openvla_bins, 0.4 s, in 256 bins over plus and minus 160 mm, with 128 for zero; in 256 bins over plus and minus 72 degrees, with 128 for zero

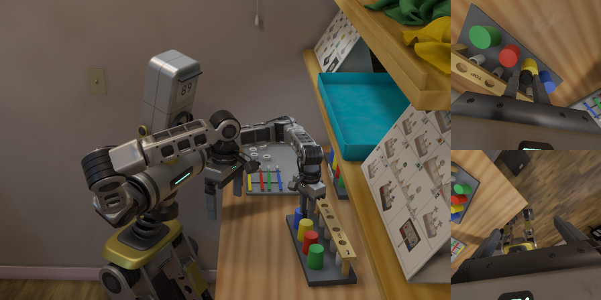R 0 130 1286, 1 89 45, -52 39 -76, 110. L 263 200 1684, 0 89 46, -52 -39 76, 27. Base. Camera 1932, -1 -89 -46

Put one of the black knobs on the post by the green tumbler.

128 128 128 128 128 128 255 147 175 68 128 102 115 58 128 128 128
